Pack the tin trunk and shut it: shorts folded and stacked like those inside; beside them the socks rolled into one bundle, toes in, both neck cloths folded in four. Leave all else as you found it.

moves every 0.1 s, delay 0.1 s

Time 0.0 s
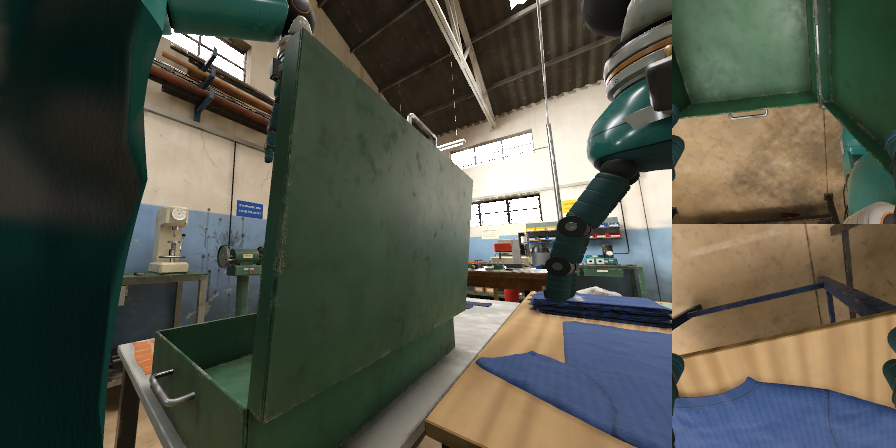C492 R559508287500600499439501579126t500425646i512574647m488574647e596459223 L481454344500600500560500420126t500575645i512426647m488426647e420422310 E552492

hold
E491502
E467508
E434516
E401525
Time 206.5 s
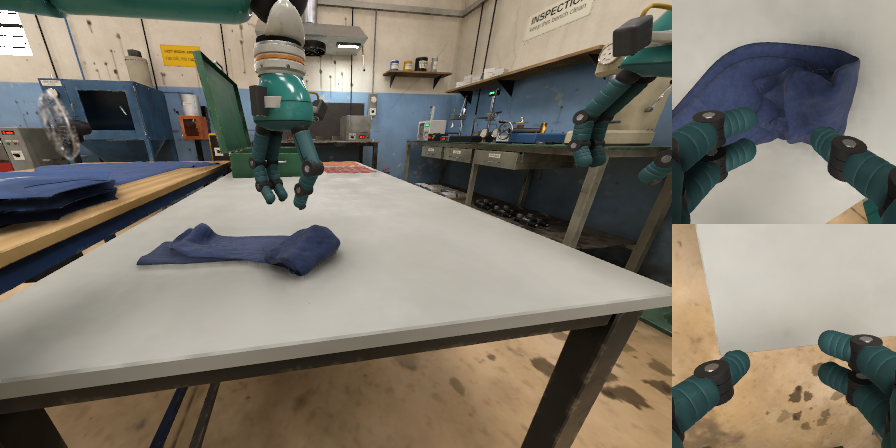C520 R583508321500599517482483597044t500469646i512530646m488530647e632452254 L484520331499600502576502435034t500526645i512475646m488475646e415466300 E500520

L519503487506506506500t500496500i500503500m500502500
L517507489506506507500t500499501i500502501m500502501
L514512491507505509500t500497499i500503499m500502499
L510515493509503509500t500494498i500505499m500505499
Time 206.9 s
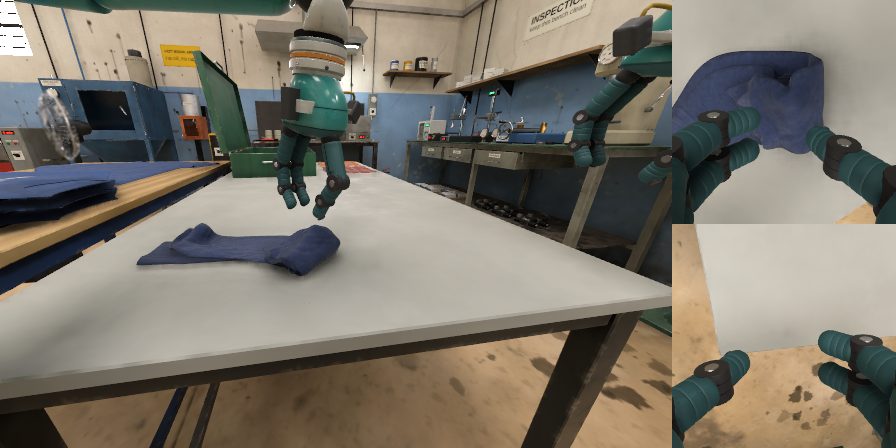C520 R583508321500598517482483597044t500469646i512530646m488530647e632452254 L491522326489599512569516429029t500523645i512477647m488477646e423465303 E500520

L506515495509502508500t500501500i500501500m500501500
L503512497506502506500t500502501i500499501
L501507499503501503500
hold
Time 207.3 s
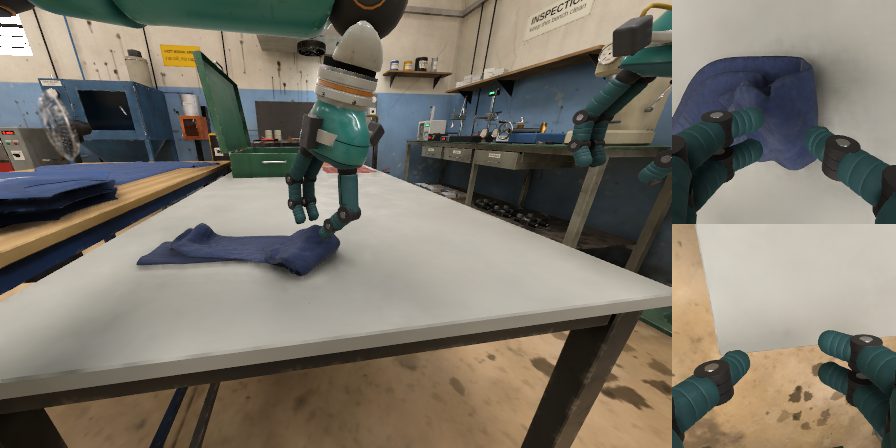C520 R583508321500598517482483597044t500469646i512530646m488530647e631452254 L494528324479595522564530429026t500522645i512479647m488479646e431466304 E500520

hold
hold
L500503500
L500506500
L500509499499500499500
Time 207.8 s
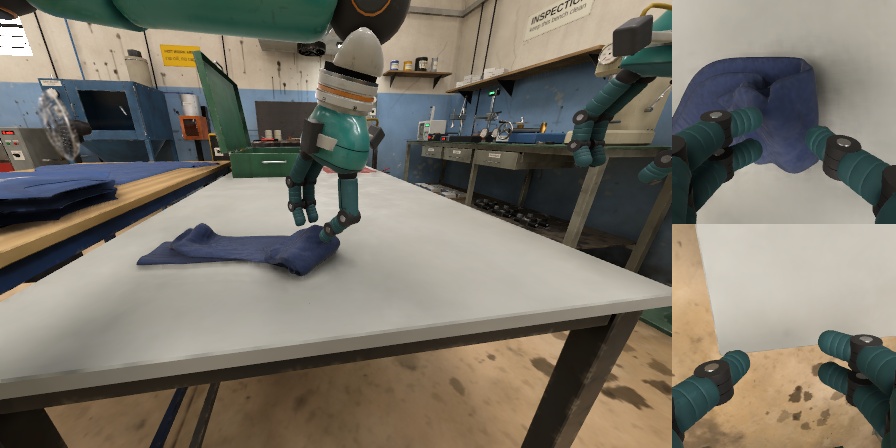C520 R583508321500598517482483597044t500469646i512530646m488530647e632452254 L494529324479595523564531430027t500523645i512478647m488478646e431466304 E500520

L500510500
L500511500
L500512500499500499500
L500512500
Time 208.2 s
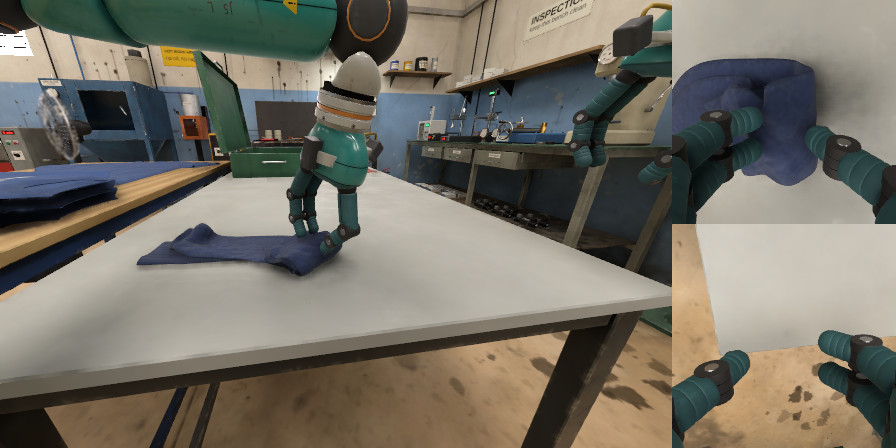C520 R583508321500598517482483597044t500469646i512530646m488530647e632452253 L494533324480596522564529429027t500523645i512478647m488478646e431469304 E500520

L500511500
L500509500
L500506501499500499500
L500503501
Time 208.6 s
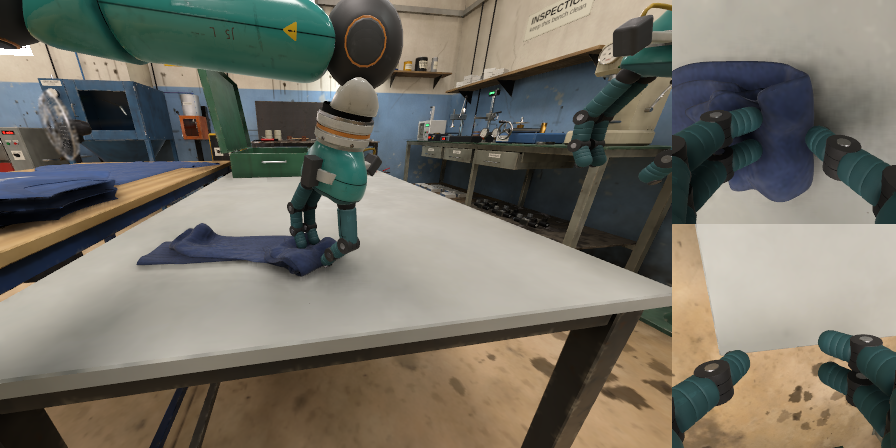C520 R583508321500598517482483597044t500469646i512530646m488530647e632452254 L494538324481596521565528429027t500523645i512478647m488478646e431472304 E500520

L500501500
hold
hold
L499501500501500501500t500499500i500501500
L499500501t500495498i500505498m500504499
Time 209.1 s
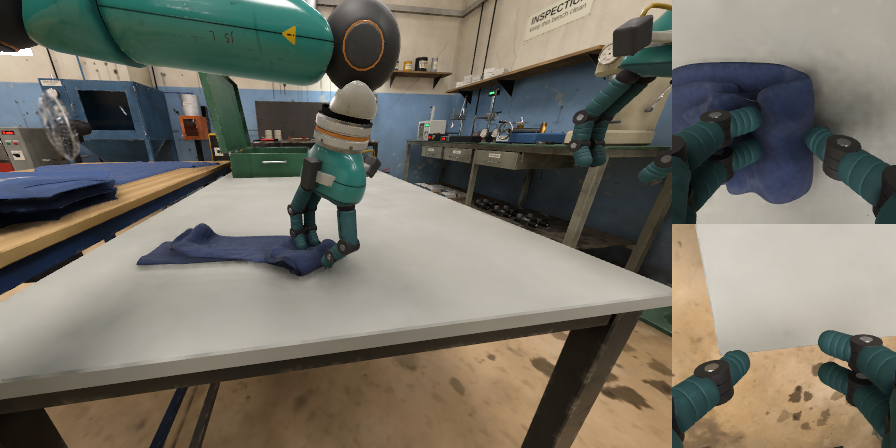C520 R583508321500598517482483597044t500469646i512530646m488530647e632452254 L494538324482596520565527429027t500523645i512478647m488478646e431472304 E500520

L499500502502500502500t500486495i500512496m500511497
L498500502503500503500t500477490i500518493m500518494
L498500501503500503500t500475488i500521492m500520492
L498500502502500502500t500481490i500517493m500517493
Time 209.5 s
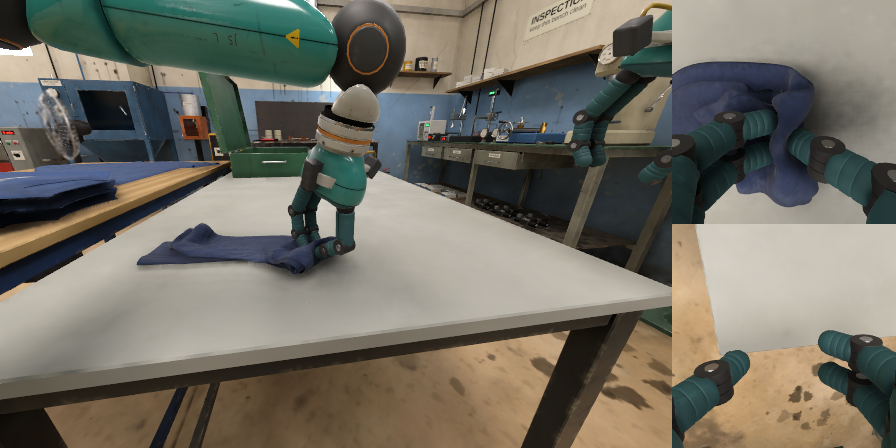C520 R583508321500598517482483597044t500469646i512530646m488530647e632452253 L493538325478595524564532430002t500508640i512489643m488489643e432472304 E500520

L498500502i500516494
L498500502t500484492m500516494
L498500502t500484492i500515494
L498500503t500483491m500516493
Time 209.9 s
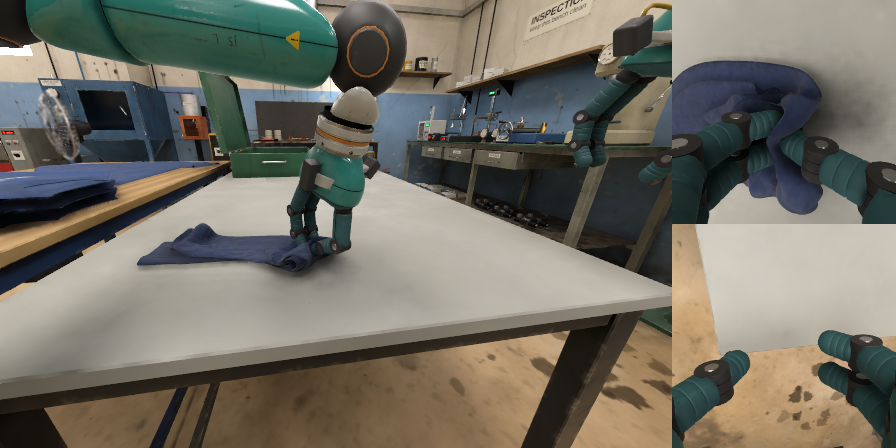C520 R583508321500598517482483597044t500469646i512530646m488530647e632452254 L492538326477594525563534430000t500506640i512492643m488490644e432471304 E500520

Lt500482490i500516493m500517492
L499500502m500518492
L499500501i500517492
Lt500482490
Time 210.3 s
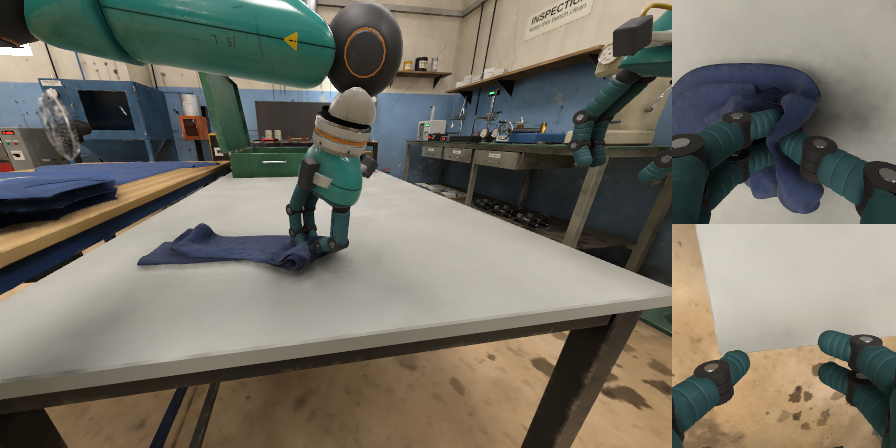C520 R583508321500598517482483597044t500469646i512530646m488530647e632452254 L492538326477594525563534430000t500506641i512492644m488490644e431471304 E500520

hold
L500500500t500481489i500517492m500518491
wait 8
L499498501498500498500
L497496502496499496500
L495493504494498494500
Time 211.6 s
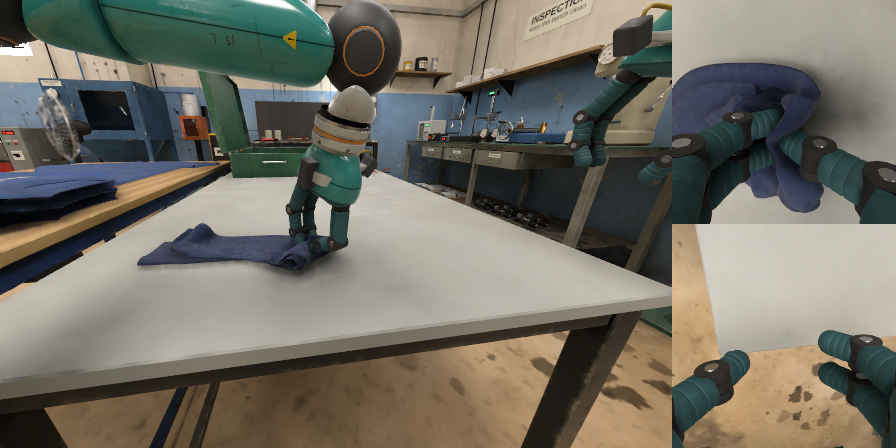C520 R583508321500598517482483597044t500469646i512530646m488530647e631452254 L491537326478595524564532430000t500506641i512492644m488490645e430471304 E500520

L495491504491498492500
L495490505490498491500
L494491505490498490500
L494492505491497490500
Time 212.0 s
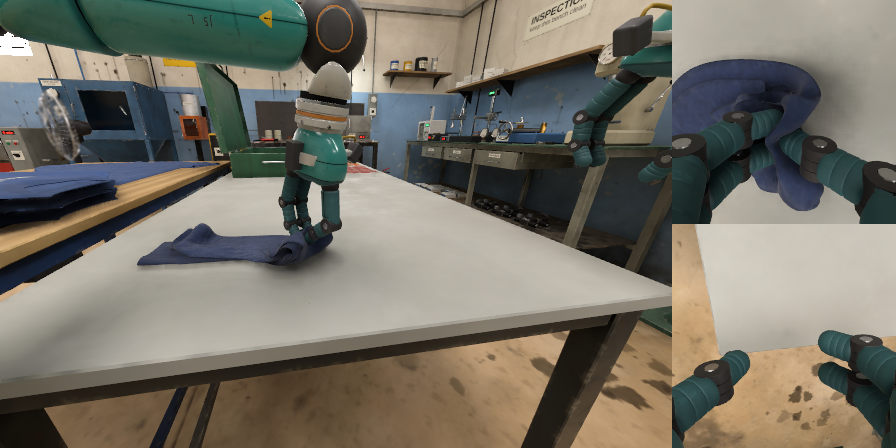C520 R583508321500598517482483597044t500469646i512530646m488530647e632452253 L490534328488599512568517429000t500506641i512492644m488490645e424470303 E500520

L493493505491496490500
L493494505491495490500
L493495505492494490500
L493497505493494491500
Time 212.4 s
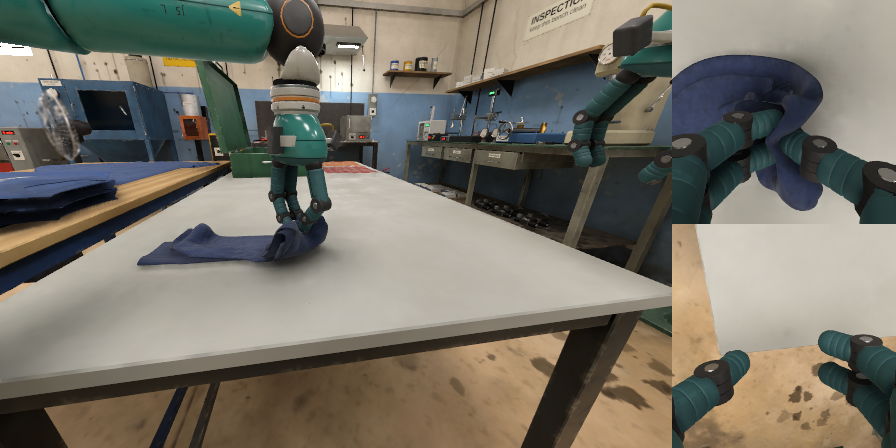C520 R583508321500598517482483597044t500469646i512530646m488530647e632452253 L487531330503600498573497432000t500506641i512492644m488491645e417472301 E500520

L493497505493494491500m500518491
L493498505492493490500
L492498505492493490500
L492498505492494490500
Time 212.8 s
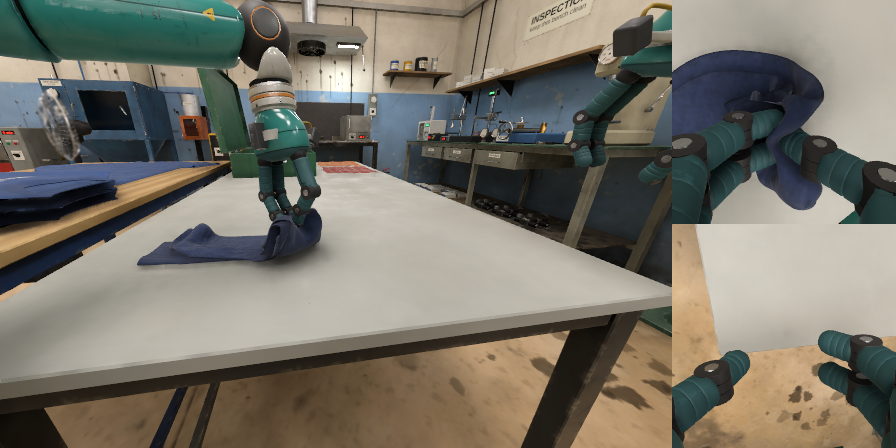C520 R583508321500598517482483597044t500469646i512530646m488530647e632452253 L484529332518598488578479441000t500506641i512492644m488491645e411474299 E500520

L493498505493493490500
L492500504494493490500m500518491
L491501503494492490500
L491502503495492490500
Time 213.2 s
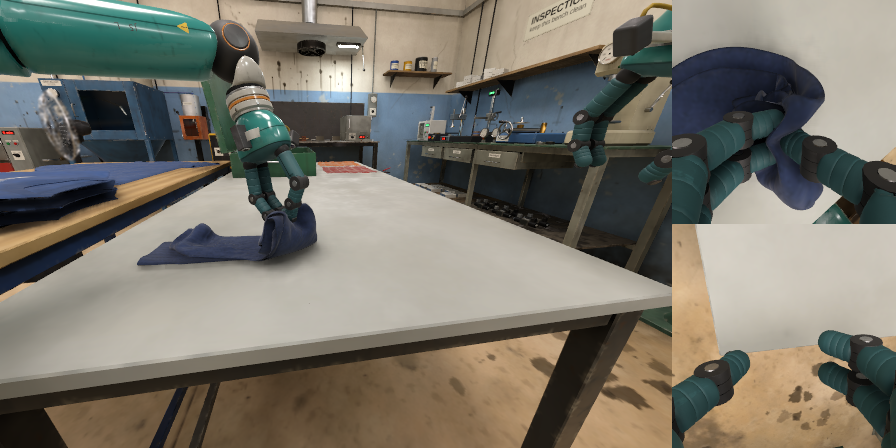C520 R583508321500598517482483597044t500469646i512530646m488530647e632452253 L481528334533592481579462452000t500506641i512493644m488491645e406477296 E500520

L491504503495491490500
L491504503495491490500i500517491
L491504503496491489500
L491504503496492490500
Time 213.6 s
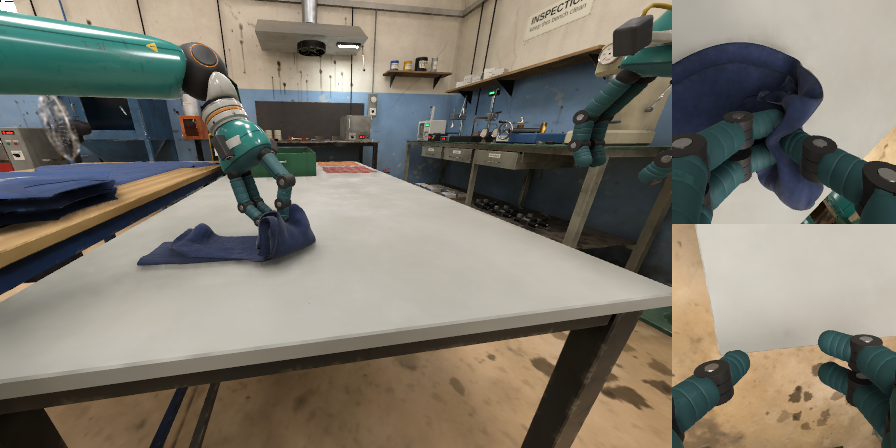C520 R583508321500598517482483597044t500469646i512530646m488530647e632452253 L478529335549584479577446466000t500506641i512493644m488491645e399482292 E500520

L491505502496492490500t500480489
L492507502497492491500i500517492
L492508501497493493500
L494506501498495494500t500480488i500518491m500519491
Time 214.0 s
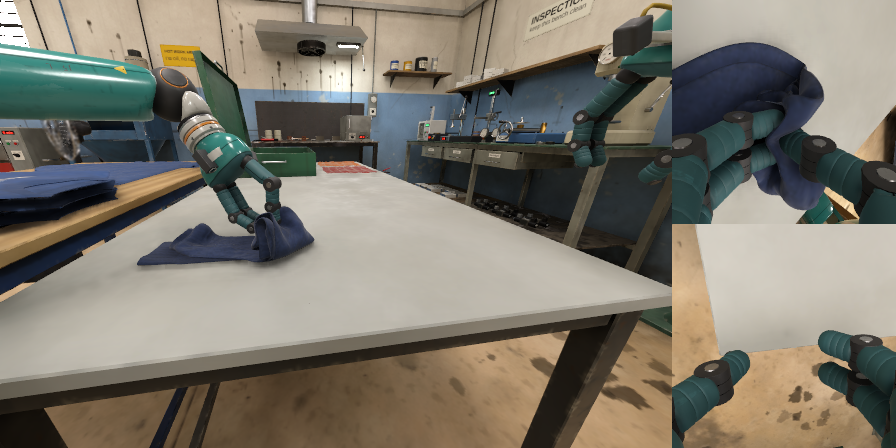C520 R583508321500598517482483597044t500469646i512530646m488530647e632452253 L474532337563575482572434479000t500506642i512492644m488491645e393487287 E500520

L495505501499496496500
L497503500
L499501500500499499500
hold
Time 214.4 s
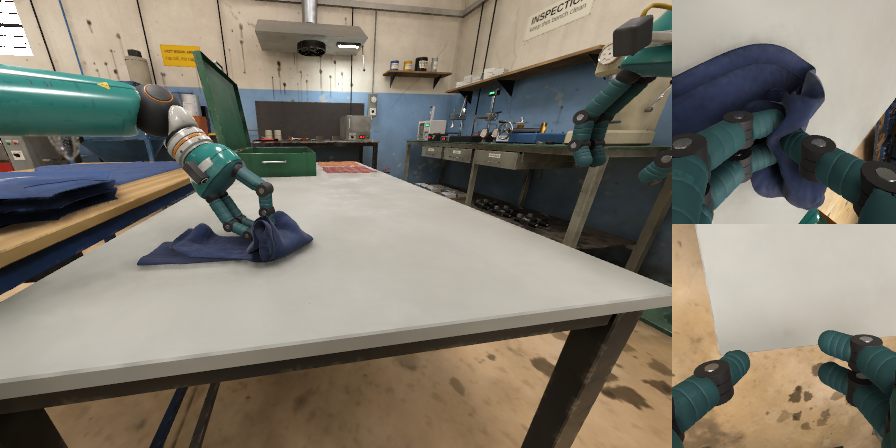C520 R583508321500598517482483597044t500469646i512530646m488530647e632452253 L472533337569571484569429484000t500506642i512492644m488491645e391489284 E500520

L500500500
hold
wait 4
L498501500500499500500
L496501500500498499500
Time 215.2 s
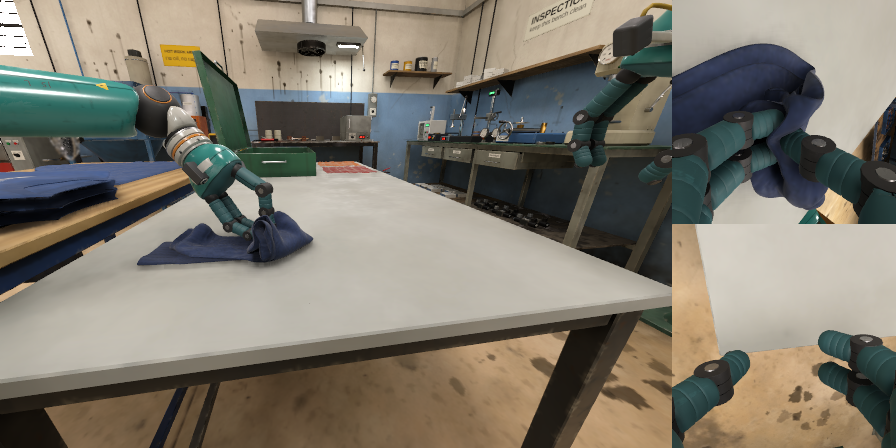C520 R583508321500598517482483597044t500469646i512530646m488530647e632452253 L472533337569570484569429484000t500506642i512492644m488491645e390489284 E500520

L492501500500496498500
L491502500499495498500
L490503500499495498500
L491504500500495499500
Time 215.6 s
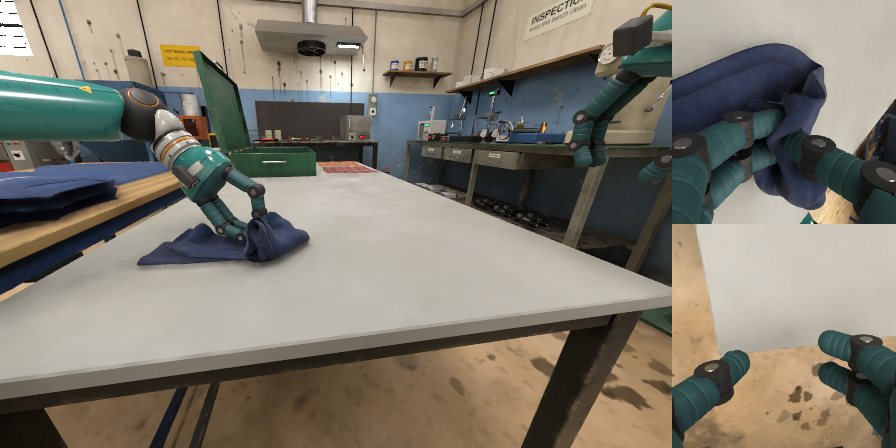C520 R583508321500598517482483597044t500469646i512530646m488530647e632452254 L469534337572569488568427489000t500506642i512493644m488491645e388490281 E500520

L493503500500495500500
L495503500500496500500
L497502500
hold
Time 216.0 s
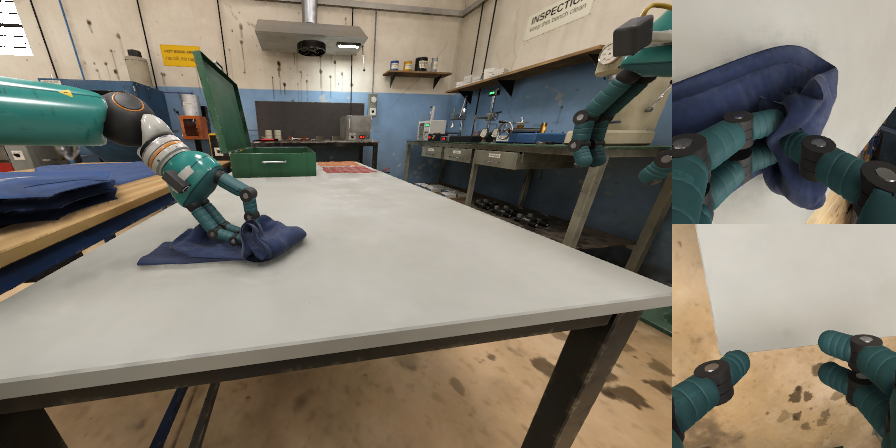C520 R583508321500598517482483597044t500469646i512530646m488530647e632452254 L466535337573568493568427493000t500506642i512493644m488491645e385490278 E500520

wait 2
L499499500500500502500
L498499500500500504500t500481489i500517492m500518491
L497499500501500506500t500487493i500512495m500513494
L496498500501500508500t500500501i500501499m500502499
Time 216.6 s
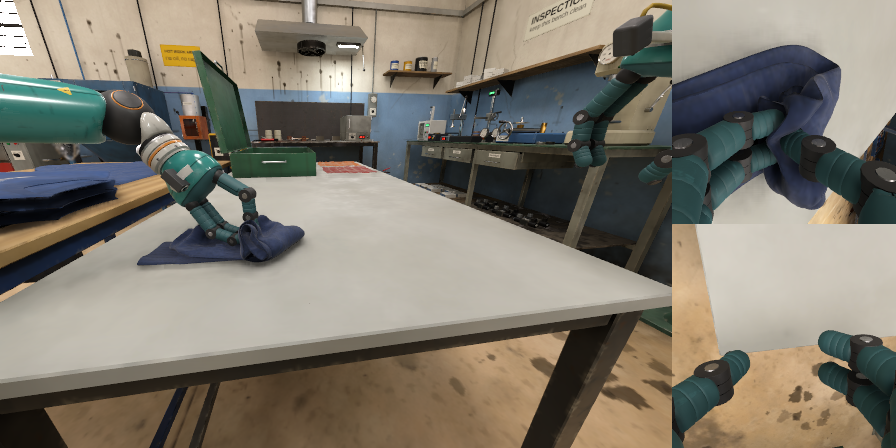C520 R583508321500598517482483597044t500469646i512530646m488530647e632452253 L465535337571570493570429493000t500506642i512493644m488491645e384489278 E500520

L496498501501500509500t500509503i500494501m500495501
L496498501501500509500t500512504i500491502m500493502
L496499500501500509500t500514503i500489502m500491502
L496499500501500510500t500507501i500494501m500494501
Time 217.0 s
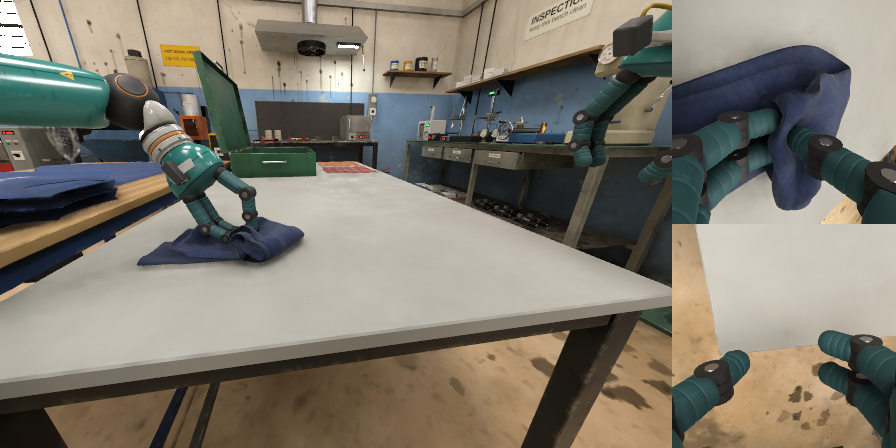C520 R583508321500598517482483597044t500469646i512530646m488530647e632452253 L464535337562579494578438492008t500513645i512488646m488487646e384485280 E500520

L496499501501500512500t500505500i500495500m500495500e504486507
L496499501501500513500i500497500e506484509
L497499501501500512500t500504500i500495500m500495500e507487509
L497500500501500513500
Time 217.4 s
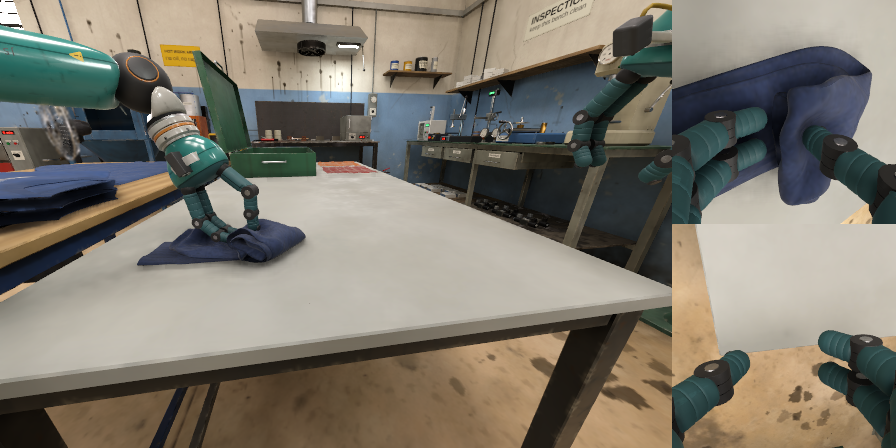C520 R583508321500598517482483597044t500469646i512530646m488530647e632452254 L462535338548588495587452491024t500521646i512480647m488481647e386480283 E500520

L496500500501500513500t500504500i500496500m500495500
L496500500501500513500i500497500
L496499500501500514500t500503500i500497500m500497500
L495498501502500514500
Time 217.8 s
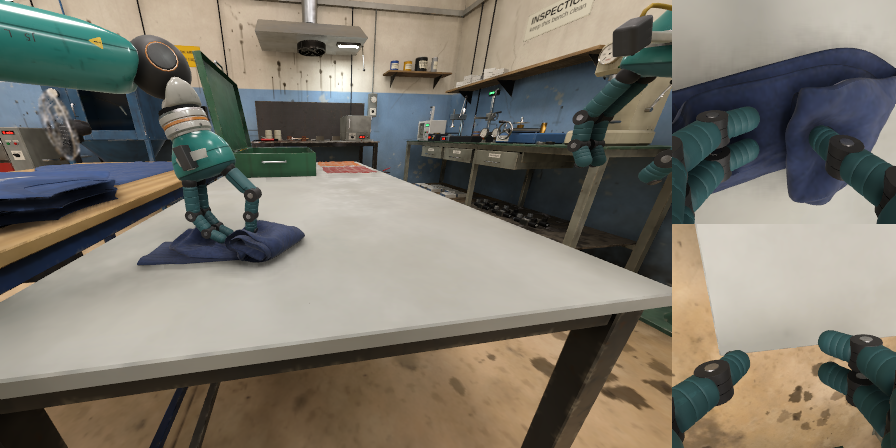C520 R583508321500598517482483597044t500469646i512530646m488530647e632452254 L460535338530595497595470491033t500525646i512476647m488476647e390476286 E500520

L497494501501500510500
L499491500501500506500
L500488500501500505500
L500487499500500505500
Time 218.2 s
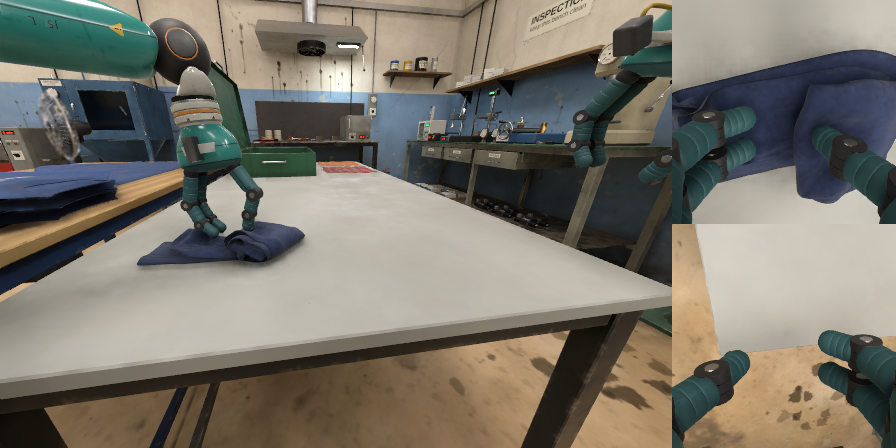C520 R583508321500598517482483597044t500469646i512530646m488530647e631452254 L458533338515599499598485490036t500527646i512474647m488474647e393472289 E500520

L501487500500500504500
L501487500500500504500
L501486500500500504500
L501486500500500504500
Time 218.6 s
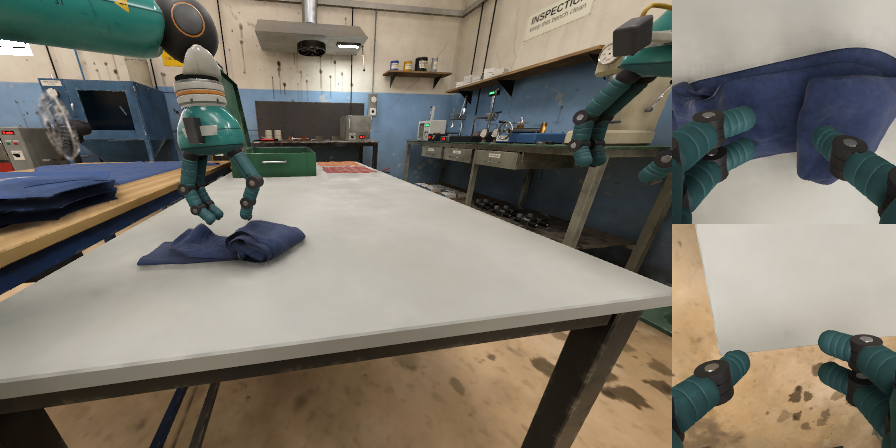C520 R583508321500598517482483597044t500469646i512530646m488530647e632452254 L458527338508600499599492490036t500527646i512474647m488474647e395469291 E500520

L501487500500500504500
L501487499501500504500
L501489500501500503500
L501492500500500503500
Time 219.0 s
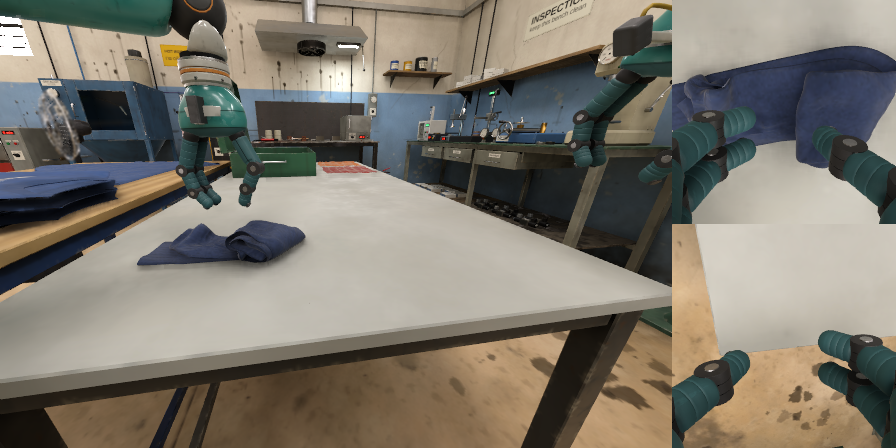C520 R583508321500598517482483597044t500469646i512530646m488530647e632452254 L458522338503600500599497490036t500527646i512474647m488474647e397466292 E500520

hold
L500499500
hold
hold
L505500500500502501500
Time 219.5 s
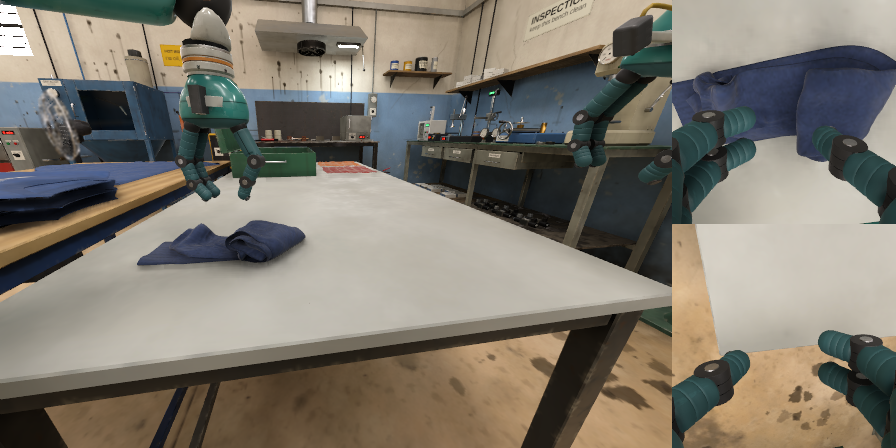C520 R583508321500598517482483597044t500469646i512530646m488530647e632452254 L458520338500600500600500490036t500527646i512474647m488474647e398464293 E500520

L511500500500505502500
L518500500501507503500
L522500500501509504500
L525500499501510504500
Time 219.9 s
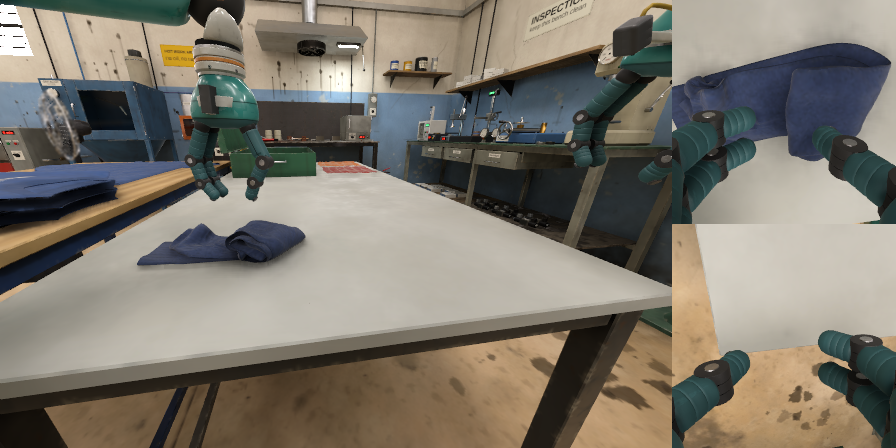C520 R583508321500598517482483597044t500469646i512530646m488530647e632452254 L462520338497600501599503484036t500527646i512474647m488474647e402465295 E500520

L525501499501510504500
L525501499501510504500
L524501499501510504500
L520505500502509505500
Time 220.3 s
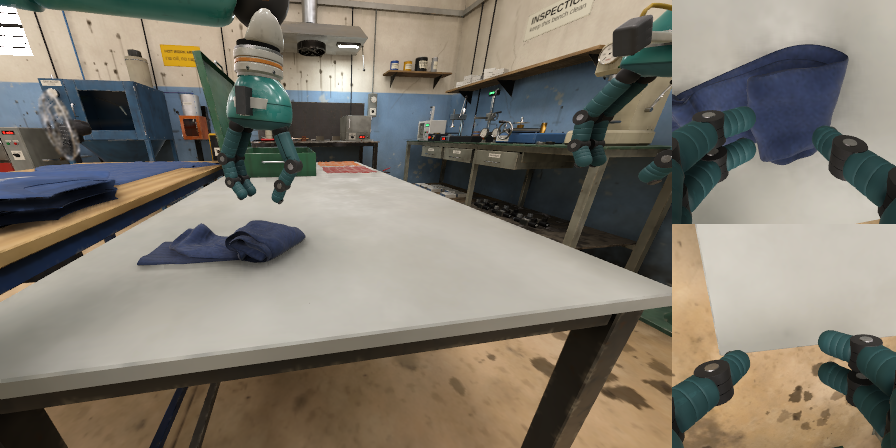C520 R583508321500598517482483597044t500469646i512530646m488530647e632452254 L473520337491600503595509469036t500527646i512474647m488474647e413464300 E500520

L518509500503509506500t500499500i500501500m500501500
L515513499503509507500
L511517498504508508500
L507516499504506507500
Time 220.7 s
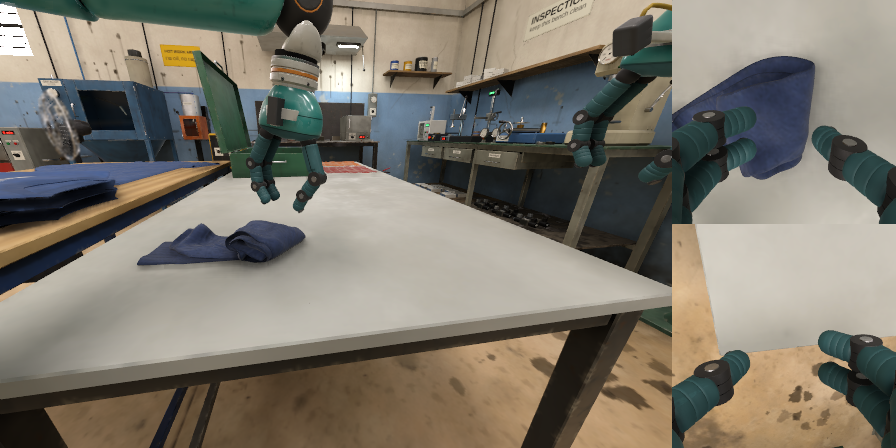C520 R583508321500598517482483597044t500469646i512530646m488530647e632452254 L481523337483598508588519457035t500527646i512474647m488474647e422465303 E500520

L504512499503504505500
L501507500501502503500
L500503499500501501500
hold
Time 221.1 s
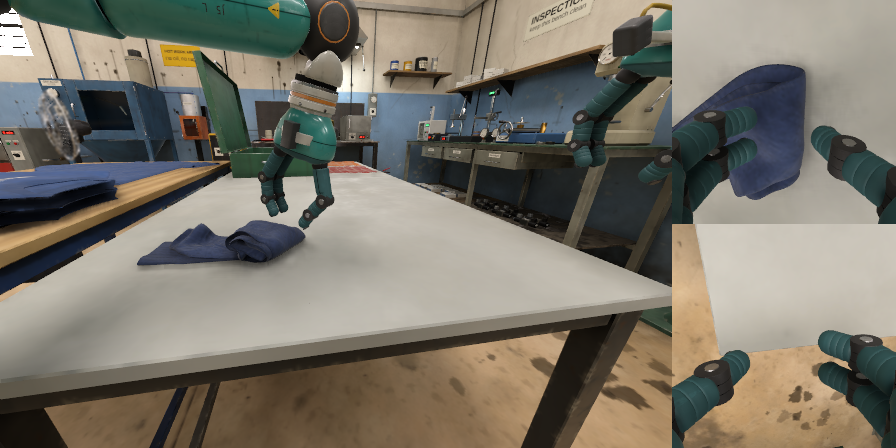C520 R583508321500598517482483597044t500469646i512530646m488530647e632452254 L483529337476596513584527452034t500526646i512475647m488475647e427467303 E500520

L500500500
L500500500
L499502498
L497506496500499500500t500499500i500501500m500501500
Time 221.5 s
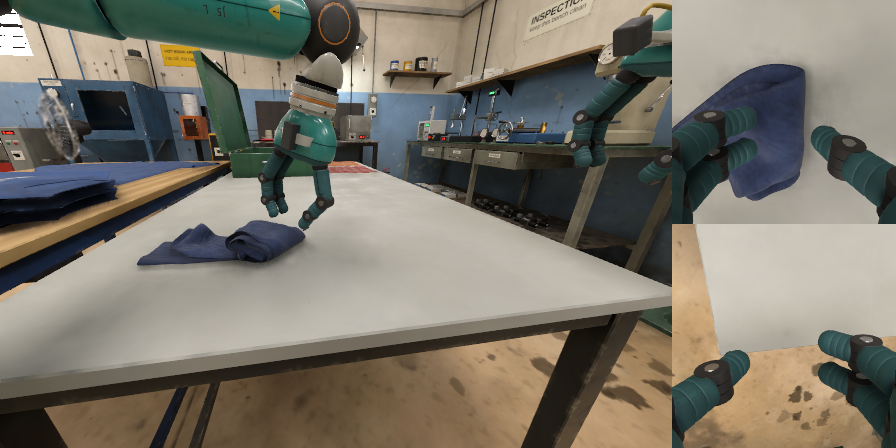C520 R583508321500598517482483597044t500469646i512530646m488530647e632452253 L483529337476596514583527452034t500526646i512475647m488475647e426467303 E500520

L495510494500498500500
L494512493500497500500t500498500
L495514494i500501500m500501500
L497514496
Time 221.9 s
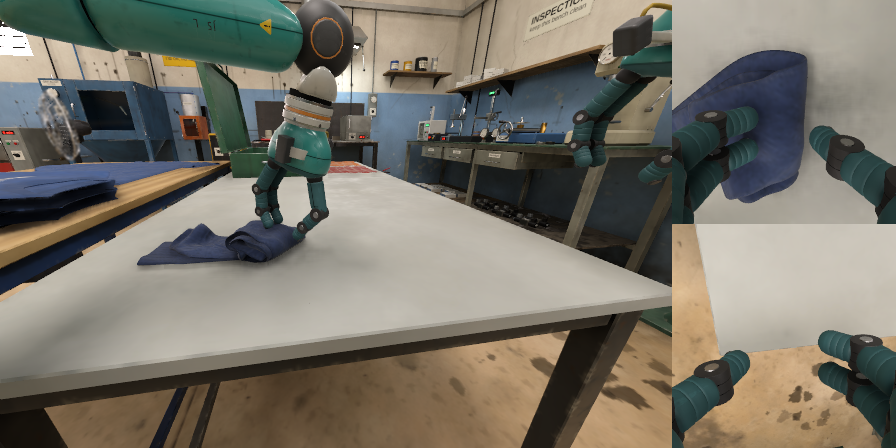C520 R583508321500598517482483597044t500469646i512530646m488530647e632452253 L481533334476596513585528455032t500525646i512476647m488476647e424469303 E500520

L499512498i500501500m500501500
L500509500
L500506500
hold
